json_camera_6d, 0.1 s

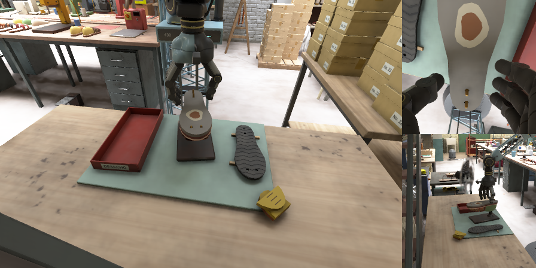R -25 -126 615, -2 78 62, -100 3 -7, 76, tips 0 -52 176, 30 48 178, 0 48 178, -30 48 178. Camera 458, 1 -78 -62
{"arm": {"position": [-0.025, -0.126, 0.615], "rotation": [0.076, 0.623, -0.779, -0.997, 0.034, -0.069], "gripper": 0.076, "thumb": [0.000, -0.052, 0.176], "index": [0.030, 0.048, 0.178], "middle": [0.000, 0.048, 0.178], "ring": [-0.030, 0.048, 0.178]}}

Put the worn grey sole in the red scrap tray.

{"arm": {"position": [-0.025, -0.115, 0.623], "rotation": [0.076, 0.626, -0.776, -0.997, 0.037, -0.067], "gripper": 0.077, "thumb": [0.000, -0.052, 0.175], "index": [0.030, 0.050, 0.178], "middle": [0.000, 0.049, 0.178], "ring": [-0.030, 0.050, 0.178]}}
